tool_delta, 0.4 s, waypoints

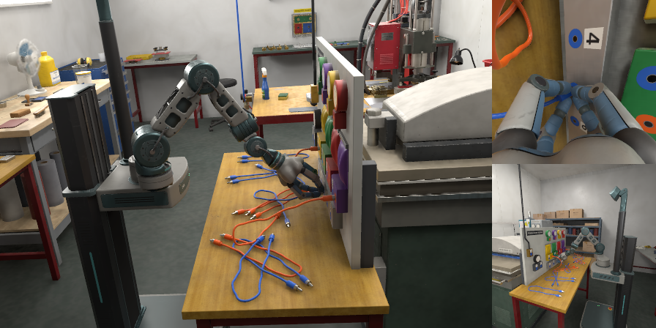R 198 646 1394, 78 63 -3, 41 -55 -73, 10, tips 0 -19 155, 7 0 158, 0 9 157, -19 0 155. Base. Camera 1522, -3 36 93, 100 7 0

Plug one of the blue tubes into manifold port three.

R499499499499502500501t500498500i502500500m500503500r498500500 B501500500
